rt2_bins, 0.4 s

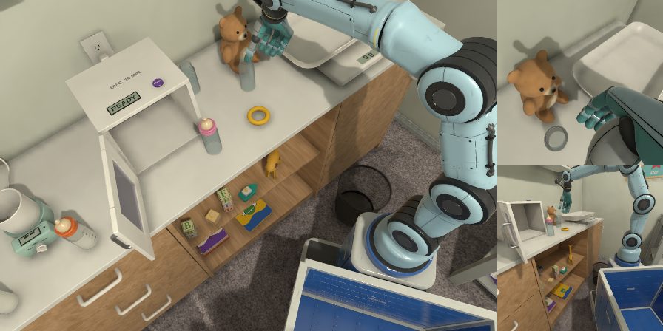R 591 546 1028, -28 38 -88, 90 -21 -38, 80, tips 18 7 148, 25 105 149, 5 105 149, -15 105 145, -32 107 130. Camera -146 290 1720, 45 21 -87, 29 -95 -7

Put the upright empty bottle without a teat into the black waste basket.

0 132 144 106 128 128 128 76 128 128 128 128 128 128 128 128 128 128 128 128 128 128 128
